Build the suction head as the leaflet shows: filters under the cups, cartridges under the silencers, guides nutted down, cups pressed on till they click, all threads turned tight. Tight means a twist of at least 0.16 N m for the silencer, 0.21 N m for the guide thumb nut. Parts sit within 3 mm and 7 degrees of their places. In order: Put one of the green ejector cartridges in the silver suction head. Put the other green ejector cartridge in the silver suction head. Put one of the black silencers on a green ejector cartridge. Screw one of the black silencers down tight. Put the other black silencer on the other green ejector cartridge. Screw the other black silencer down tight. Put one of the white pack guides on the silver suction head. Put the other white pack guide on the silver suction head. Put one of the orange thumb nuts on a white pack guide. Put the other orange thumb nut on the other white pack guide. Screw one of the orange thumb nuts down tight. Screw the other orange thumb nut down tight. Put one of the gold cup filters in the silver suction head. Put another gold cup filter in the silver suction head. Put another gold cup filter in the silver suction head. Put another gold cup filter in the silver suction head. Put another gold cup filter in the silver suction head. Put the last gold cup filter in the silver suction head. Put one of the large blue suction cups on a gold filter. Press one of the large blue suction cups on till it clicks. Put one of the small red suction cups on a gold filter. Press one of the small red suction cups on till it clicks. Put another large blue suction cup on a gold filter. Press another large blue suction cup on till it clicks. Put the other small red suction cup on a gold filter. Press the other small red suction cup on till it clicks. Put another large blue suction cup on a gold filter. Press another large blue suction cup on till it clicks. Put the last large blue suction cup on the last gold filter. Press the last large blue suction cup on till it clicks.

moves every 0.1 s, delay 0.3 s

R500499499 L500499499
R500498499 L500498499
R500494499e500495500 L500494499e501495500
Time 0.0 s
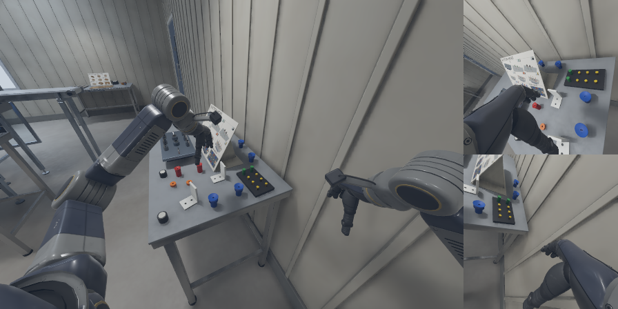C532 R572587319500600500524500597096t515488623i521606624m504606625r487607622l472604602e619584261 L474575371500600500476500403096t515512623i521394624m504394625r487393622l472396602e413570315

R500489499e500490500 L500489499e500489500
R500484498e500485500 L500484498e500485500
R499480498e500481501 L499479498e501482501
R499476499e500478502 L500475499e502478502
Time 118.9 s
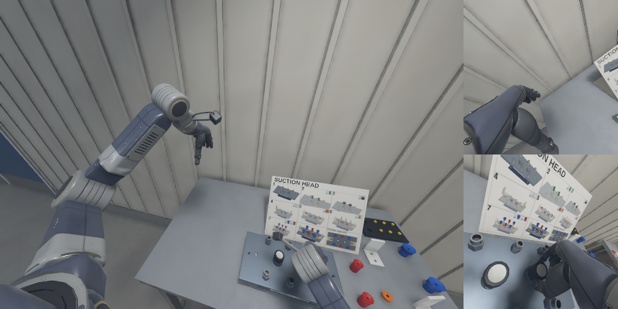C532 R567662319500600500571500570018t511524624i517569626m507545563r490543556l478542551e580635232 L474574371500600500476500403096t515512623i521394624m504394625r487393622l472396602e413569315

R501499498500502500500t500499500i500501500
Rt500498500i500502500
Rt501497500i500503500
Rt501497500i500504500
R500499499t502493500i499507500m500499505r500498504l501498504
R500493499t503495500i499504499m500499506r500499504l500499503
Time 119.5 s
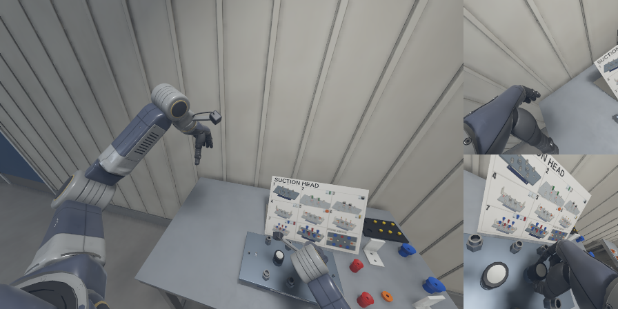C532 R567662319500600500572500569022t510522624i517572626m507545563r490543556l478542551e580635232 L474574371500600500476500403096t515512623i521394624m504394625r487393622l472396602e413569315

R501485498t503497500i499501499m500500506r500498507l501498506
R508475496t502500500m500500506l500499503
R515468494i499500500m500500505r500500504l500500503
R524471492r500500502l500500502e516493503
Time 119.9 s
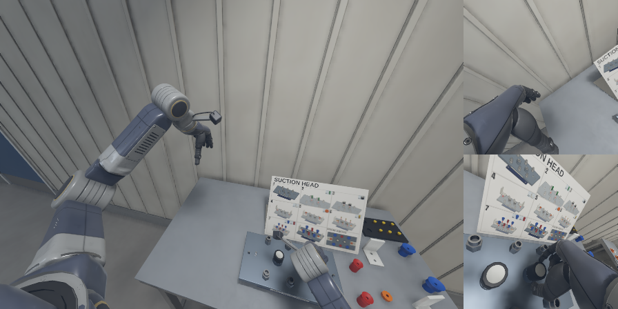C532 R567660319500600500572500569030t513516624i516578625m507544568r490541559l478541554e581635234 L474575371500600500476500403096t515512623i521394624m504394625r487393622l472396602e413569315

R529478490m500500502r500500502
R526485491
R517491494r500500501l500500501
R508496496
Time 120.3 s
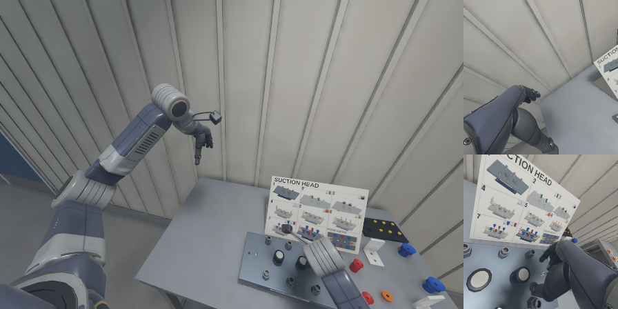C532 R575648317500600500572500569030t514516624i515577625m507544573r490540564l478540558e587633234 L474574371500600500476500403096t515512623i521394624m504394625r487393622l472396602e413569315

R502498498
hold
Rl501499501
hold
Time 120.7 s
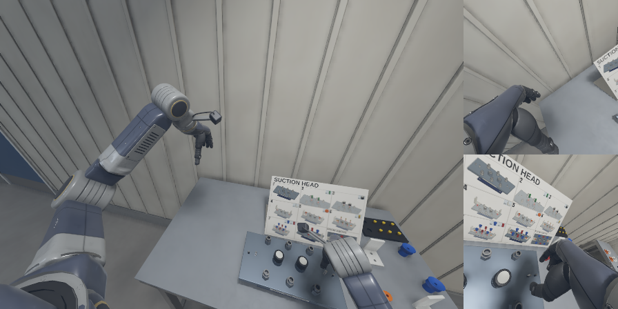C532 R581644315500600500572500569029t514516624i515577625m507544574r490540566l478540559e587632233 L474574371500600500476500403096t515512623i521394624m504394625r487393622l472396602e412569315

Rt501497501i501504501m499500504
Rt500489502i503513502m499503522
Rt500479500i505521500m498524542
Rt500477498i506520499m500549543
Rt501483497i506514497m500557526
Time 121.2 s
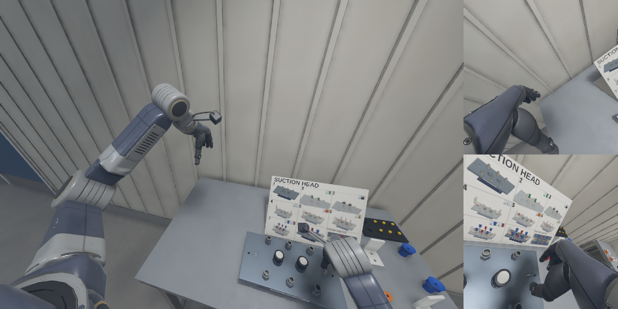C532 R581644315500600500572500569031t515516624i515578626m506544575r490540566l479539560e587632233 L474574371500600500476500403096t515512623i521394624m504394625r487393622l472396602e413569315

Ri504508498m502535507
Rm501518500
hold
R502500498t500510501i500492501m500494500
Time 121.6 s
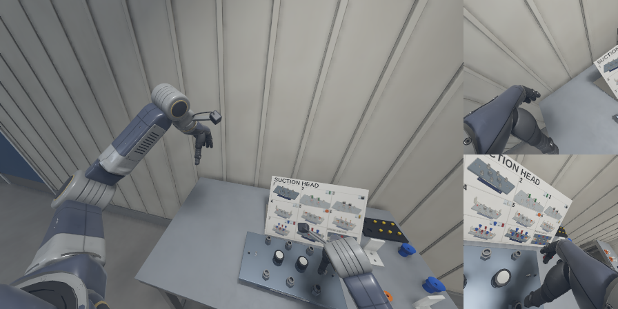C532 R581644315500600500572500569095t515490623i523603625m505596626r490540566l479539560e587632233 L474574371500600500476500403096t515512623i521394624m504394625r487393622l472396602e413569315

R511501497500497500500t500518502i500484502m500488500
R523503494500494500500t499516501i500485501m500488500
R538506491500490500500t499513500i500488500m500488500e502499472
R548507488500487500500t500512500i500490500m500488500e505497468
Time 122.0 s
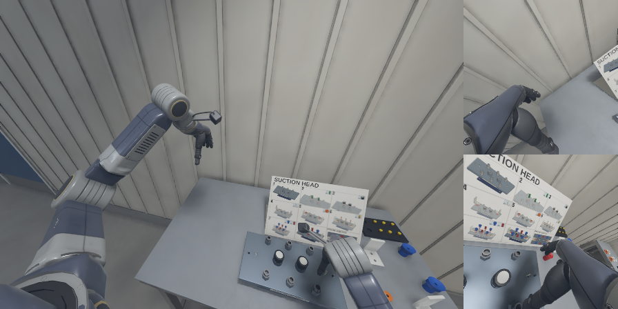C532 R582644314500600500572500570092t516494624i524600625m506601625r490540566l479539560e587633231 L474574371500600500476500403096t515512623i521394624m504394625r487393622l472396602e413569315

R553507487501486500500t500513500i500489500m500488500e508494471
R553508488501486500500t500512500i500489500m500488500e511491475
R552508488500486500500t500510500i500488500m500488500e515488479
R552508488500486500500t501500500i500499500m500495500e519485483
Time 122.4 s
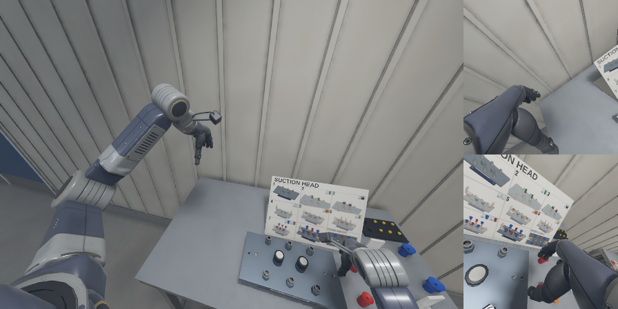C532 R600647311500600500560500580057t515512624i524584626m506585625r490540566l479539560e589631218 L474574371500600500476500403096t515512623i521394624m504394625r487393622l472396602e413569315

R552507488500486500500t501506499i499495499m500496499r500500499l500501499e521483487
R552507488500486500500t500501500i500496500m500497500r500500501l500501500e522482490
R551507488501486500500t499503500i500495500m500495500e523481494
R552507488501486499500t500506499i500497499m500497499r499500500e523480499
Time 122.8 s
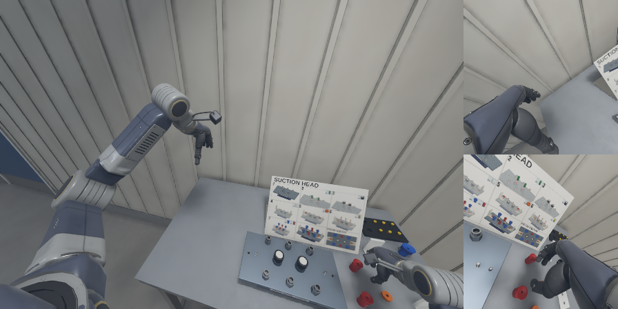C532 R623651306500600499541501591038t515521624i524574626m506573625r490540566l479539560e597625211 L474574371500600500476500403096t515512623i521394624m504394625r487393622l472396602e412569315

R552507488501486499500t501519495i499491498m500491497r500500497l500500498e523479505
R551508488500486500500t500503500i500497500m500498500r500500499l500499500
R550510488500486500500t501508498i500495499m500495499r500500498l500500498
R547512489501487499500t499490503i501505501m500504502r500500502l500500501
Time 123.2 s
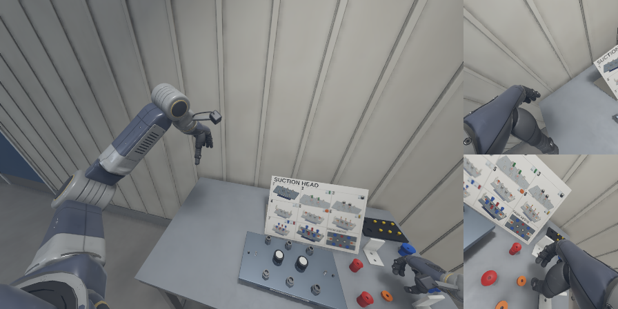C532 R647655302500600500520500598025t515528624i523568625m506568624r490540566l479540560e607616210 L474574371500600500476500403096t515512623i521394624m504394625r487393622l472396602e412569316

R534515492501490499500
R519516495500494499500
R507510496t500496500
hold
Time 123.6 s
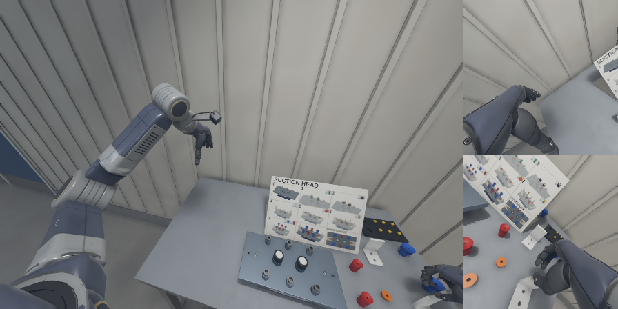C532 R668660297500600500501500600019t515531623i524565625m506566624r490540565l478539559e616608219 L474574371500600500476500403096t515512623i521394624m504394625r487393622l472396602e412569315

hold
R498500499500500500500
hold
hold
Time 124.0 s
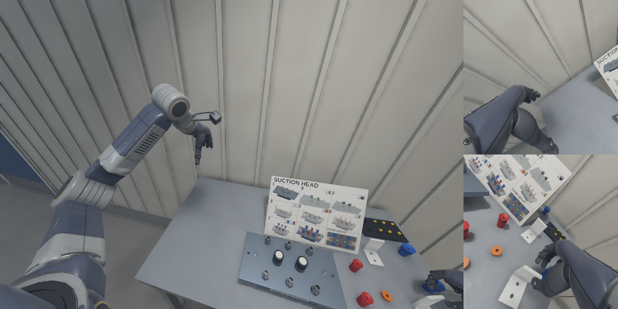C532 R671663296500600500497500600028t515525624i524568625m506568625r490540566l478539560e616607221 L474574371500600500476500403096t515512623i521394624m504394625r487393622l472396602e412569315

hold
hold
R499498499
hold
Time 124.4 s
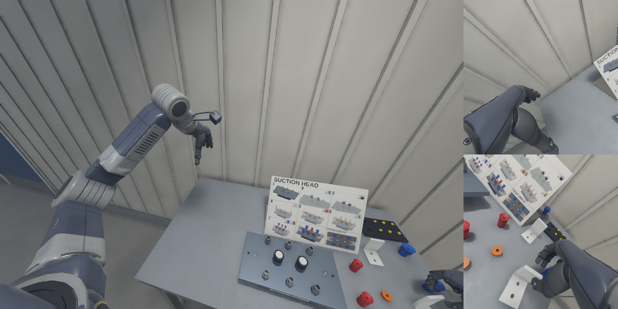C532 R671664296500600500497500600028t515525624i524568625m506568625r490540566l478539560e616607222 L474574371500600500476500403096t515512623i521394624m504394625r487393622l472396602e412569315

R499498500
hold
hold
hold
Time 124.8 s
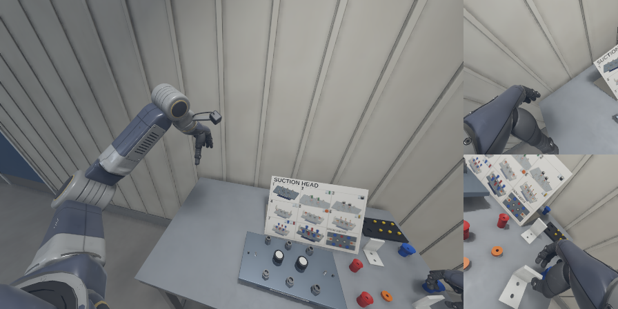C532 R671663297500600500497500600028t515525624i524568625m506568625r490540566l478539560e616607222 L474574371500600500476500403096t515512623i521394624m504394625r487393622l472396602e412569315

R498501498t500504500i499499500m500498500r500500499
R498505498500499500500t501513497i499494499m500494498r500500498l501500498
R498518498t501505499i500497499m500498499r500500499l501500500
R499527499t500497501i500500501m500501501r500500501
R499519500i500502501r500500501l500500501
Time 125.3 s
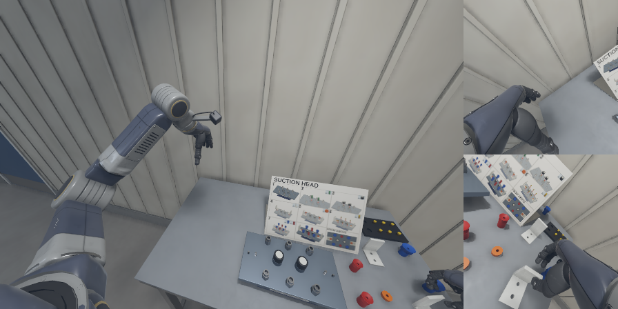C532 R671665296500600500496500600021t515530624i523566625m506566625r490540565l479539559e616608222 L474574371500600500476500403096t515512623i521394624m504394625r487393622l472396602e412569315

R499505500
Rt500499500
hold
Rt500505500i500495500m500495500
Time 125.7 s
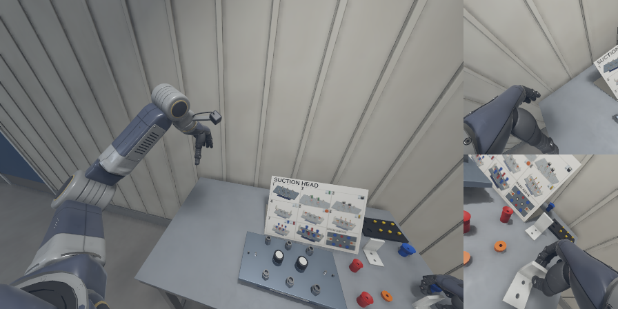C532 R671673296500600500496500600024t515528624i523566626m506566626r490540566l479539559e615609225 L474574371500600500476500403096t515512623i521394624m504394625r487393622l472396602e412569315

Rm500494500
R499500499t500505500i500494500m500494499
Rt500505500i500494500m500494499
R499499499500501500500t500504500i500494500m500494500
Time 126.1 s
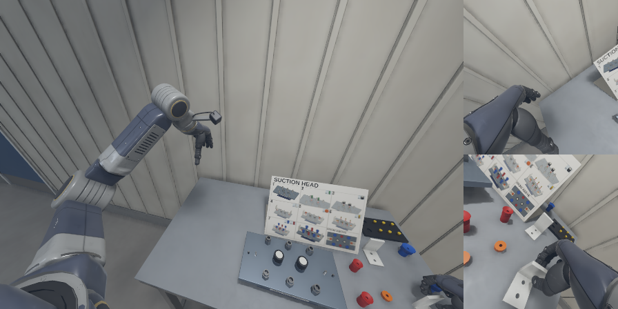C532 R671672296500600500496500600017t515531624i523562626m506563626r490540566l479539559e615609225 L474574371500600500476500403096t515512623i521394624m504394625r487393622l472396602e412569315

Rt500504500i500494500
Ri500493500
Rt500504499i500498499m500499499
R499497499t501509497i499496498m500497498r500500498l500500498
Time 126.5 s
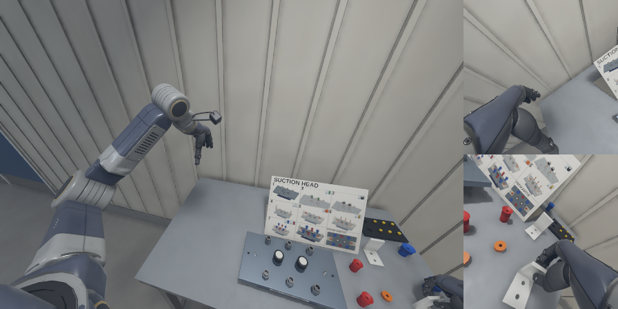C532 R671673296500600500497500600007t515535625i524557626m506557626r490540566l479539559e615609224 L474574371500600500476500403096t515512623i521394624m504394625r487393622l472396602e412569315

R499487499t501514495i498495497m500495497r500500497e503495494
R499473500500499499500r500500497l501500497
R499458499500495499500t501513496i499493497m500493497r500500497
R498447499500491500500i499492497r500500497l501501498
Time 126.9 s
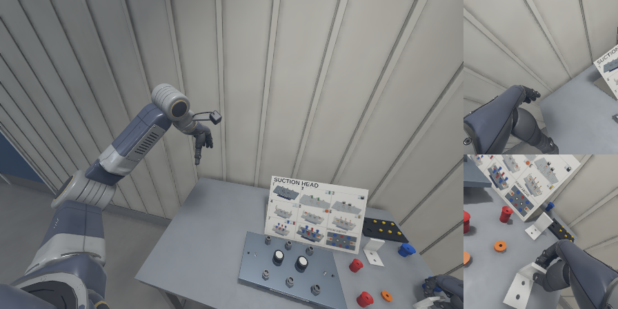C532 R671672296500600500497500600006t515536625i524555626m506556625r490540565l479539558e615609224 L474574371500600500476500403096t515512623i521394624m504394625r487393622l472396602e412569315

R498443499500490501500r500500497l500500498
R496444500500490501500e514474500
R486449503500490500500t502513496i498493498r500500497l500500498e510479497
R473457505500490500500e505488495
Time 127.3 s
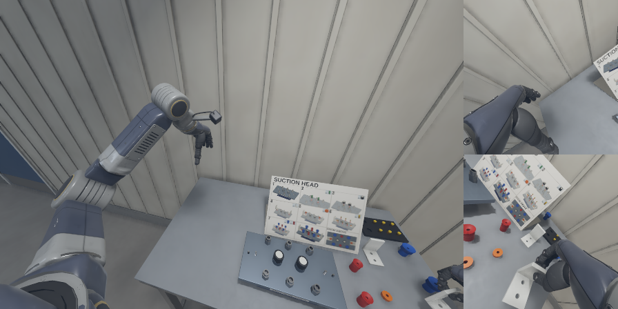C532 R671652296501600500488500599005t515536624i524555626m507556625r490540561l479540555e618604221 L474574371500600500476500403096t515512623i521394624m504394625r487393622l472396602e412569316

R459472508500489500500r500501498l500501498e499500494
R450487510500490500500e495509494
R446496512500490501500e493513496
R445499512500490501500r499501499l500501499e493513499
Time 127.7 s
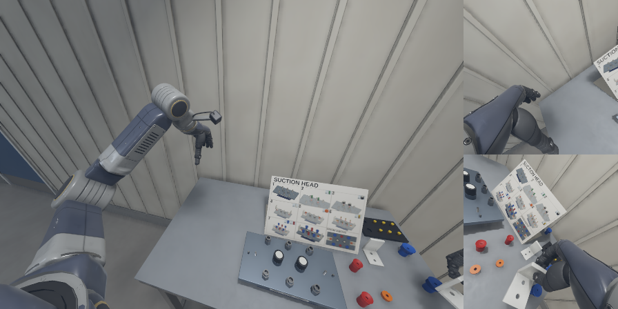C532 R660632299501600500470500595005t515536624i524555626m507556625r491540558l479540553e622597218 L474574371500600500476500403096t515512623i521394624m504394625r487393622l472396602e412569315

R446500512500490501500e494512502
R446499512500490501500e495510504
R445499512500490500500r500501499e496509507
R445499512500490500500e496508509
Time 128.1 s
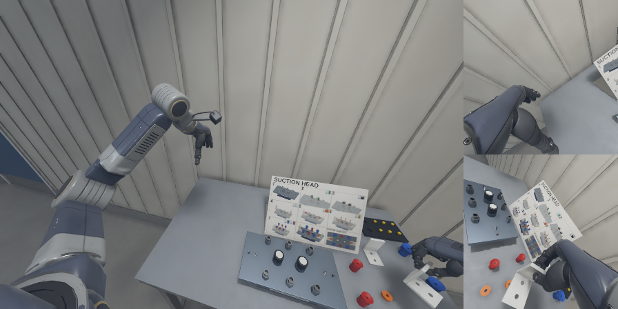C532 R637631304501600500456500590005t515536625i524555626m507555625r490541557l478541552e619602216 L474574371500600500476500403096t515512623i521394624m504394625r487393622l472396602e412569315

R446499512500490501500e497506512
R446499512500490501500e498505514
R446500512500490500500e498505517
R446500511500490500500e499504520
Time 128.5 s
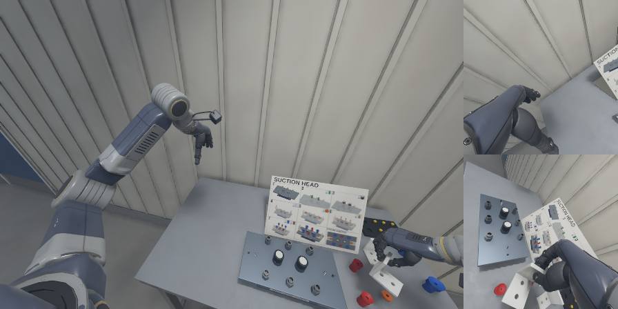C532 R613631310501600500443500582005t515536625i524555626m507555625r490542556l478542551e617606220 L474574371500600500476500403096t515512623i521394624m504394625r487393622l472396602e412569315

R446499511500490501500e499502522
R446499512501490501500e498501526
R446499512501489500500e498500529
R446499511500490500500e497499532
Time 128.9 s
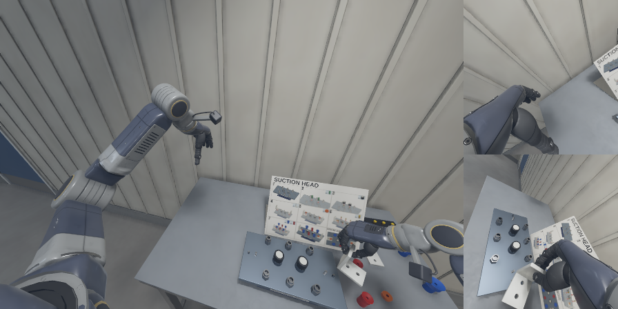C532 R592631314501600500432501573005t515536625i524555626m507555625r490542556l478542551e616607225 L474574371500600500476500403096t515512623i521394624m504394625r487393622l472396602e412569315

R447499512500490500500e495498535
R447499512500490500500e493497537
R446499511500490500500e491496538
R446500511501490501500e488495539
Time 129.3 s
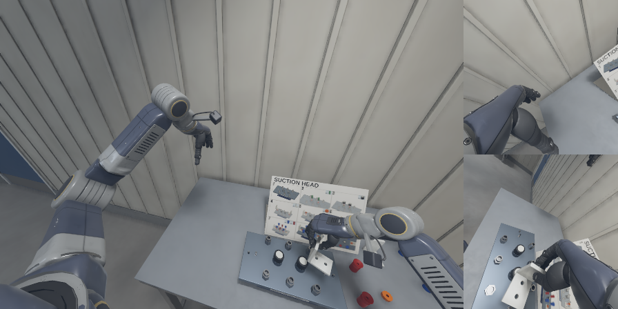C532 R565631321501600500420501560005t515536625i524555626m507555625r490542556l478542551e615607241 L474574371500600500476500403096t515512623i521394624m504394625r487393622l472396602e412569315

R447500511501490501500
R447499511500490500500
R447499512500490500500
R448503512501490501500e474493537
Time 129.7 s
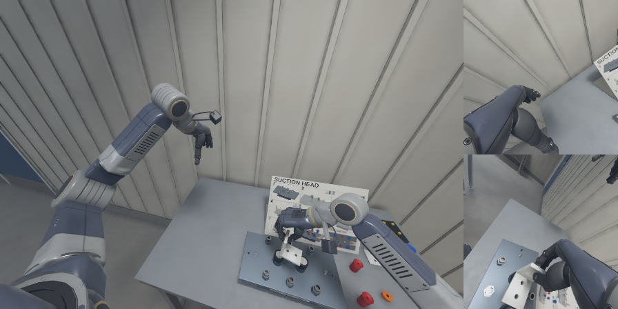C532 R541631326500600500412501547005t515536625i524555626m507555625r490542556l478542551e610605259 L474574371500600500476500403096t515512623i521394624m504394625r487393622l472396602e412569315

R454516510501490501500e475498527
R464529506501491500500
R480532503500493500500
R494528500500495501500m499495498r500501499
